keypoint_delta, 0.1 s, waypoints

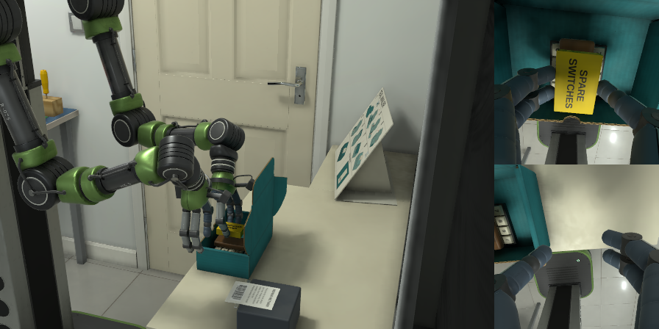R -99 650 1104, 9 100 -3, -31 0 -95, 53, tips 0 -35 145, 12 35 146, -12 36 147. L -37 706 1264, 15 99 -5, -30 0 -95, 41, tips 0 29 145, 12 -29 147, -12 -29 147. Base. Camera 1563, 0 39 92, 100 -1 0

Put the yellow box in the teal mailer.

R502500500496501496499500504t500500500i500500500m500499499 L501525499506500516497500487t500497500i500503499m500501500 B500500500
